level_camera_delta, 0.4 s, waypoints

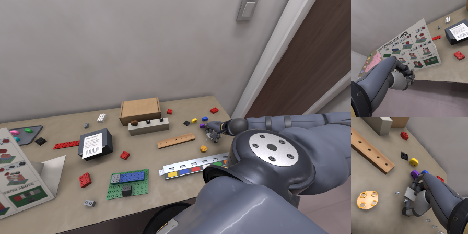R 196 553 384, 0 100 0, -40 0 92, 22, tips 17 21 106, 17 72 107, 6 43 74, -10 40 66, -22 39 59. L -499 283 -64, 0 100 0, 67 0 -74, 0, tips 15 -41 124, 23 -50 125, 6 -49 125, -10 -41 60, -22 -40 55. Base. Head -42 46. Camera 549, 0 72 70, 100 0 0

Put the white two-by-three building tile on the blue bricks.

R500500500500500500491t500506500i500492500m500500500r500500500l500500500 L500500500t500498499i500501500m500501499r500500499l501500499 B500500500
